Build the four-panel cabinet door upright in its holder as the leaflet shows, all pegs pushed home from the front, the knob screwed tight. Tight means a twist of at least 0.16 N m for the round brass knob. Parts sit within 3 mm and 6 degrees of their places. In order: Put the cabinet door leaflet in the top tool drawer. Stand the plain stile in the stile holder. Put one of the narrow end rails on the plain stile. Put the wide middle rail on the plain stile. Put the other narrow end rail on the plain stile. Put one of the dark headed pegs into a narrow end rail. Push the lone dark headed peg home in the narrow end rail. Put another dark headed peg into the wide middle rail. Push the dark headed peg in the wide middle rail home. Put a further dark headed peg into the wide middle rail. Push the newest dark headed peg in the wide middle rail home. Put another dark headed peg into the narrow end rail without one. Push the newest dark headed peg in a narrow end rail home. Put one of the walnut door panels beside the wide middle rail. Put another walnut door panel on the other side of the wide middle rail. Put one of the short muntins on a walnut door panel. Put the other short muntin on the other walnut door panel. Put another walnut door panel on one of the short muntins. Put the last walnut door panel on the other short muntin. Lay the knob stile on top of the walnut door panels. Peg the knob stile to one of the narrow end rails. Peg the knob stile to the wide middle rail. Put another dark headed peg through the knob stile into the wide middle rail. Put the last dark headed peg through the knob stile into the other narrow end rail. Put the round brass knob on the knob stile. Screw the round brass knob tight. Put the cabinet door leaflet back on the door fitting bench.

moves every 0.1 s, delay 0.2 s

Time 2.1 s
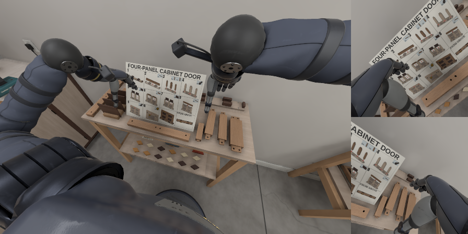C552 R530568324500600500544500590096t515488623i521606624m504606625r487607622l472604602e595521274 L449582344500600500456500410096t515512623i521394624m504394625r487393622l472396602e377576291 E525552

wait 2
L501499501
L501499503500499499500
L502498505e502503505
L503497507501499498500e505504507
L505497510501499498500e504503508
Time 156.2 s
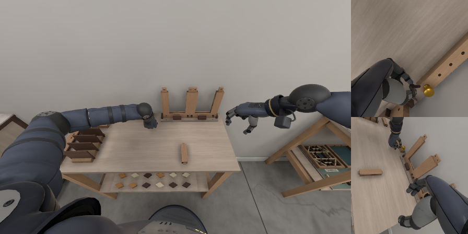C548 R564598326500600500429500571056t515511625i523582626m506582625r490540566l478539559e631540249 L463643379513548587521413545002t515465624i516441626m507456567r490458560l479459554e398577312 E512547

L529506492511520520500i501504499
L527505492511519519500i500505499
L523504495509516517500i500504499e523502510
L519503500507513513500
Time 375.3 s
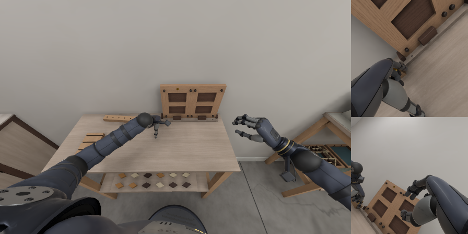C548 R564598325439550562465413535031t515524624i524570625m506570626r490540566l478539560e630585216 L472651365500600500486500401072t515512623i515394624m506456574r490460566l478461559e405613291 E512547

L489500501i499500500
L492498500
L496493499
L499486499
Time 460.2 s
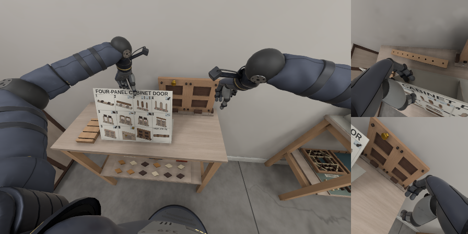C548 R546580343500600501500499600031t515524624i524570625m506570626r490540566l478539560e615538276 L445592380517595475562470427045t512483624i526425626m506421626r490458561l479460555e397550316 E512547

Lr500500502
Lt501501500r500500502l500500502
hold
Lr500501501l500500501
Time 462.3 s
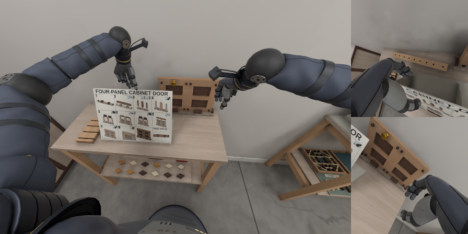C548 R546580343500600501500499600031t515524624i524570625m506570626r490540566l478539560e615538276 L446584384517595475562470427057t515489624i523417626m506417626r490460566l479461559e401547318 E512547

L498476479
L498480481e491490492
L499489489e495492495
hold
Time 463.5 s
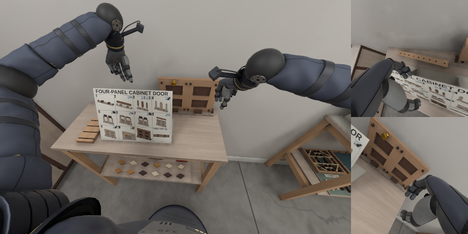C548 R546580343500600501500499600031t515524624i524570625m506570626r490540566l478539560e615538277 L445571376517595475562470427057t515489624i523417626m506417626r490460566l479461559e398540315 E512547

hold
hold
hold
hold
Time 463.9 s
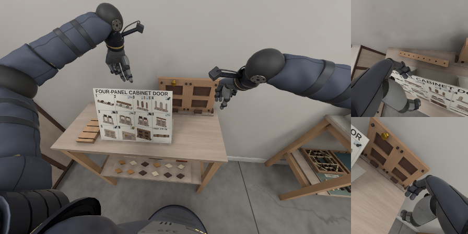C548 R546580343500600501500499600031t515524624i524570625m506570626r490540566l478539560e615538276 L445571376517595475562470427057t515489624i523417626m506417626r490460566l479461559e398540315 E512547

hold
hold
hold
hold
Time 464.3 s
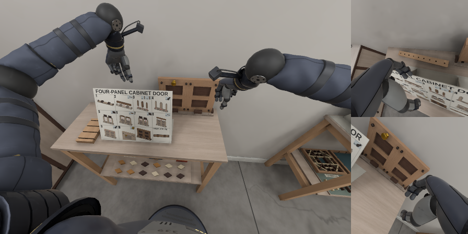C548 R546580343500600501500499600031t515524624i524570625m506570626r490540566l478539560e615538276 L445571376517595475562470427057t515489624i523417626m506417626r490460566l479461559e398540315 E512547

hold
hold
hold
hold
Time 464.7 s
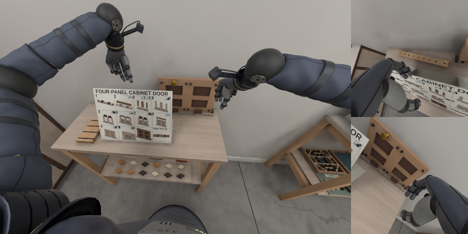C548 R546580343500600501500499600031t515524624i524570625m506570626r490540566l478539560e615538276 L445571376517595475562470427057t515489624i523417626m506417626r490460566l479461559e398540315 E512547

done
